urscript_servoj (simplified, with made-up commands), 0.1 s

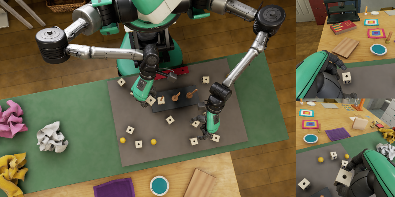R joints 147 38 -103 121 -96 96 -46, 497 -89 1018, 27 22 -94, 64 -77 0, 16, tips 15 25 124, 15 66 125, 7 45 62, -10 42 56, -22 42 51. L joints 129 46 -109 100 -105 46 -91, 653 88 944, 12 -51 -85, -97 -24 0, 38, tips 15 -10 124, 15 -83 125, 7 -44 74, -10 -41 66, -22 -40 60. Torso joints 140. Base. Camera 602 -119 1865, -13 3 -99, 19 98 0
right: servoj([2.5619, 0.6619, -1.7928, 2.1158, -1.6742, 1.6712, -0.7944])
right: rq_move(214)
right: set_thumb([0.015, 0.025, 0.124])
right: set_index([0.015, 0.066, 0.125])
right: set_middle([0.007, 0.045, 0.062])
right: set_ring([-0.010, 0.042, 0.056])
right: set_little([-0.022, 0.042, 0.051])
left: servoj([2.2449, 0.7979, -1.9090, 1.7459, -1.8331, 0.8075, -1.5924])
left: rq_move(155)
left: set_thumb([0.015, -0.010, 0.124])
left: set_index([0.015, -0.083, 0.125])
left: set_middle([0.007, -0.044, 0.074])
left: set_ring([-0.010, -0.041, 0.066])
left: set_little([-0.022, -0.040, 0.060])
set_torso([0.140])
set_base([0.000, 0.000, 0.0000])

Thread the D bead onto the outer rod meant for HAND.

right: servoj([2.5766, 0.4972, -1.7666, 1.9808, -1.5803, 1.7868, -0.6417])
right: rq_move(254)
right: set_thumb([0.015, 0.037, 0.121])
right: set_index([0.017, 0.055, 0.122])
right: set_ring([-0.010, 0.043, 0.055])
right: set_little([-0.021, 0.041, 0.052])
left: servoj([2.1319, 0.7628, -1.9038, 1.5366, -1.6364, 0.6663, -1.9763])
left: set_thumb([0.015, -0.011, 0.124])
set_base([0.000, 0.000, 0.0002])
